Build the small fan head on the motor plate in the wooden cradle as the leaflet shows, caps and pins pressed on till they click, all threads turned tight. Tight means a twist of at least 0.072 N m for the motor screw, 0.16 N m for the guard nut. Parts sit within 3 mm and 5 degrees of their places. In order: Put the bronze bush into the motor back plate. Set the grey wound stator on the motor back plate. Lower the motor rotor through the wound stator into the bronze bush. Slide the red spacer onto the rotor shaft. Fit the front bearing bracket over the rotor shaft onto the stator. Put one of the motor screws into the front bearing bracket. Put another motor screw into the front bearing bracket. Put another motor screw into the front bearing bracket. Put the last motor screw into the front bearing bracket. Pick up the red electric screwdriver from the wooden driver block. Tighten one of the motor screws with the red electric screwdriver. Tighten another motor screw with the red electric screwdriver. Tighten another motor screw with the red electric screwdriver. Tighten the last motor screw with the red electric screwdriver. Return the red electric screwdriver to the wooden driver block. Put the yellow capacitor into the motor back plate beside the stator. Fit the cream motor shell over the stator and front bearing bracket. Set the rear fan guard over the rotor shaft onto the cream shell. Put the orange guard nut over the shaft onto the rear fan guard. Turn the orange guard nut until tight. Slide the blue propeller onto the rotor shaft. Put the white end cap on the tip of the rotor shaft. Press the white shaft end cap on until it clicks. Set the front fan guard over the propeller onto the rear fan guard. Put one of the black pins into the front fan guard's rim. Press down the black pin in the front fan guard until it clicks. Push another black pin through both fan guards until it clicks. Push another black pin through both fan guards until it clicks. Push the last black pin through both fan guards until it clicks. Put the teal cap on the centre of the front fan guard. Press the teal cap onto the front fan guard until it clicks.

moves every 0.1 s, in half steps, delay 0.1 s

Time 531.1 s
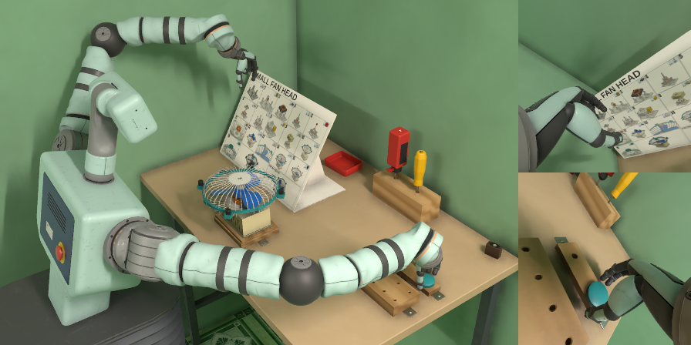C533 R590748509500600500561500580052t513507605i520571605m505571605e513697456 L486677643500600500439500420028t513489604i512432605m505463562e396634622

Rt500509500i500492500m500492500
Rt500512500i500488500m500488500
Rt500512500i500488500m500488500
Rt500501500i500500499m500500499
Rt501508498i499499499m500498498
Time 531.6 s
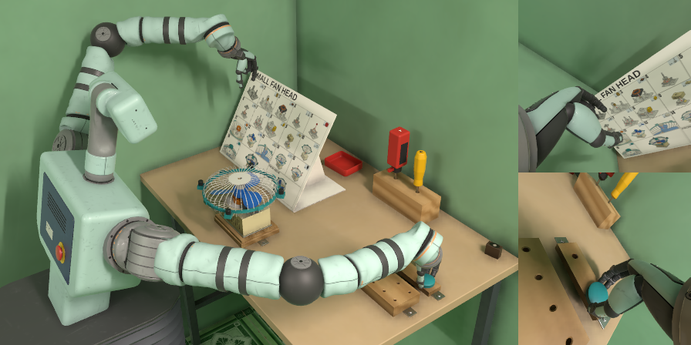C533 R590748509500600500561500580036t513514605i520562606m505563606e513697455 L486677643500600500439500420028t513489604i512432605m505463562e396634622

Rt501517496i499495498m500494497
Rt502521494i499490498m500490497
Rt501519495
Rt501520495i499488498m499488497
hold
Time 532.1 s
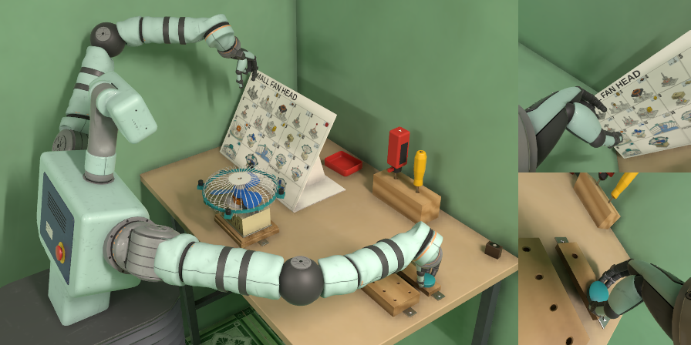C533 R590748509500600500561500580034t513516604i520563605m505564605e513697455 L486677643500600500439500420028t513489604i512432605m505463562e396634622

hold
Rt501521495m500489497
hold
hold
R496484499
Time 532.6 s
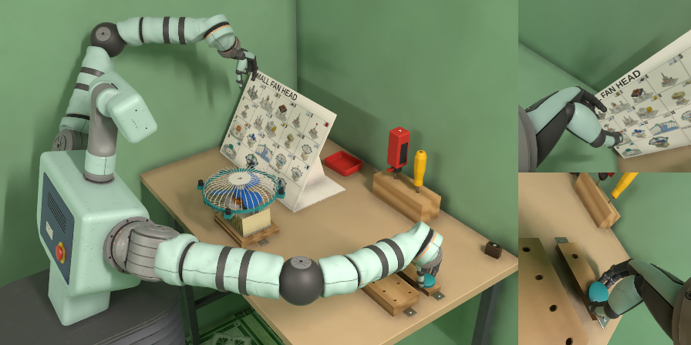C533 R590748509500600500561500580034t513516604i520562605m505563605e513697455 L486677643500600500439500420028t513489604i512432605m505463562e396634622

R496472499
R495466503
R490468505t501512497i499492499m500492499
R473470515t501507498i499494499m500494499
R453472526t499487505i501505502m501504503
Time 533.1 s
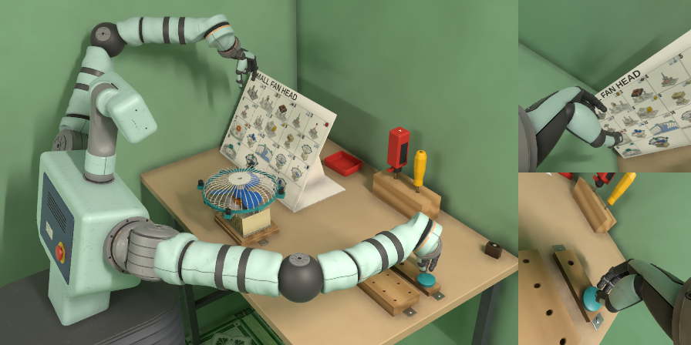C533 R589741510500600500561500579000t514537600i519550603m505551602e513694455 L486677643500600500439500420028t513489604i512432605m505463562e396634622

R463480520t498485505
hold
Rm500502501
R498498499500500500500t500497500
R511500493t500493500i500506500m500506500
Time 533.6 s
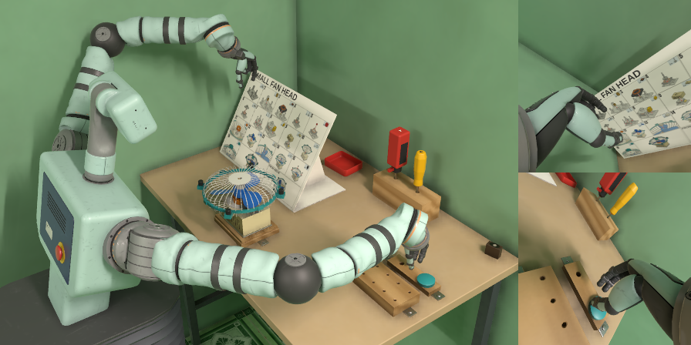C533 R584739513500600500561500579019t513524604i520556605m506556605e511691451 L486677643500600500439500420028t513489604i512432605m505463562e396634622

R528506481t500488500i500511500m500512500
R531516480t500485500i500515500m500515500
R523522486
R512514493t500493500i500506500
R501504496
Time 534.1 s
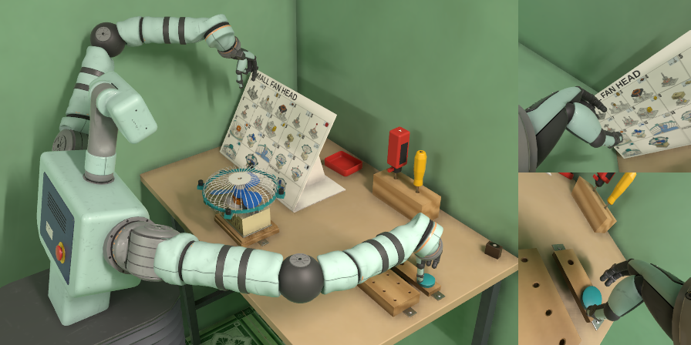C533 R590743509500600500561500580049t512509604i520571605m506570605e513695455 L486677643500600500439500420028t513489604i512432605m505463562e396634622

R496496499
R496494501500500500500
hold
hold
hold
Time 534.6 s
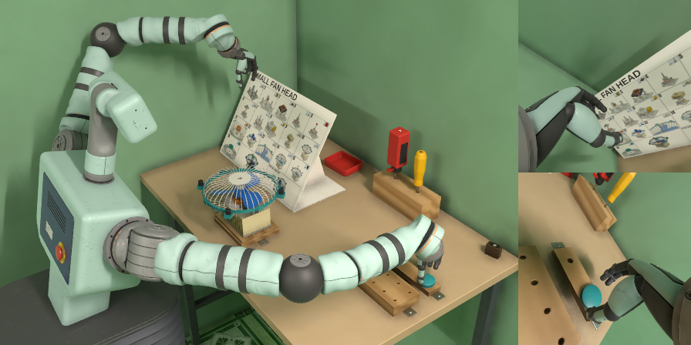C533 R591744509500600500561500580052t512507604i520571605m506571605e513696456 L486677643500600500439500420028t513489604i512432605m505463562e396634622

hold
hold
R496508499
R496518499
R496518501
R496512501
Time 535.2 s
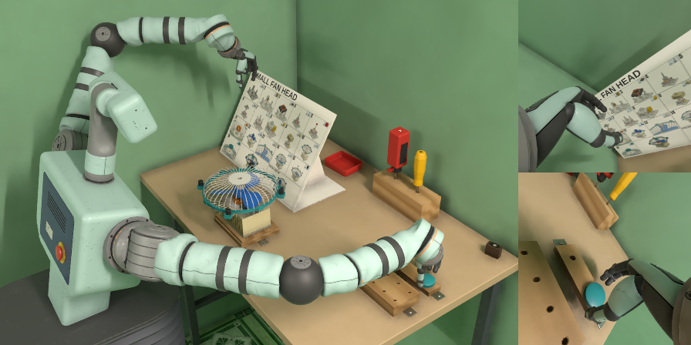C533 R590747509500600500561500579052t512507604i520571605m506571605e513697456 L486677643500600500439500420028t513489604i512432605m505463562e396634622

R496506499
hold
hold
Rt500504500i500497500m500497500
Rt500509500i500491500m500492500
Rt500513500i500488500m500488500
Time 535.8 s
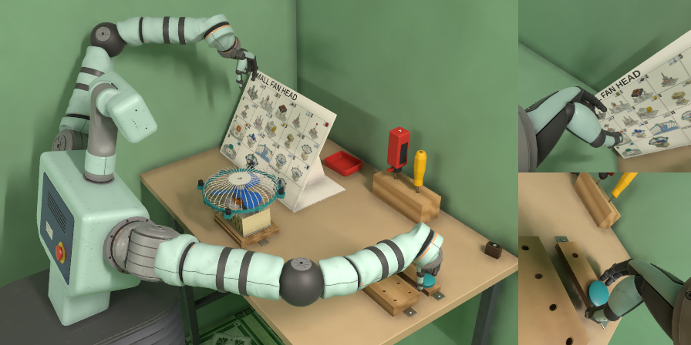C533 R590748509500600500561500580049t512508604i520570605m506570605e513698456 L486677643500600500439500420028t513489604i512432605m505463562e396634622

Rt500512500i500488500m500488500
Rt500501500i500499500m499500500
R496496501t501510498i499496499m500498498
Rt502519496i499492498m500494497
Rt502521495i499490498m500491497
